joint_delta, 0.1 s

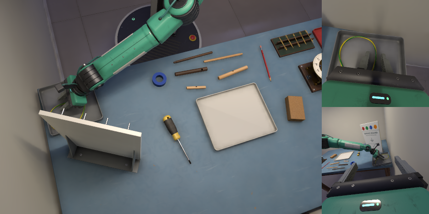R joints -15 23 43 125 -82 74 -47, 439 -403 304, 74 65 -18, 66 -75 -4, 110. L joints 66 -11 -104 29 -75 25 -26, 763 -175 24, 38 -55 -74, -82 -58 0, 33. Torso joints 742. Camera 1024 225 1039, -34 -4 -94, -31 95 7

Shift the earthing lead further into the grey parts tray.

L537527465571474494583500
